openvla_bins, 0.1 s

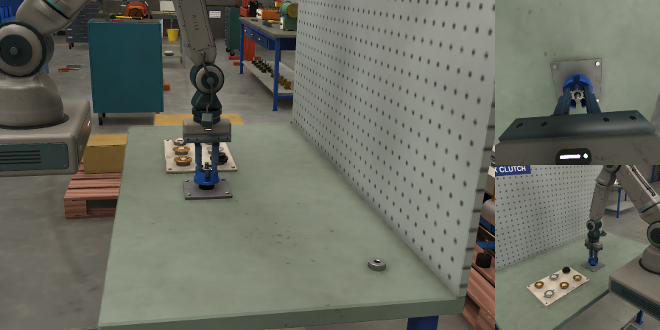R -99 10 1317, -2 95 32, -99 3 -17, 26. Base. Camera 498, 2 -95 -33

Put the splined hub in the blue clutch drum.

128 129 129 128 128 128 0 128 128 128
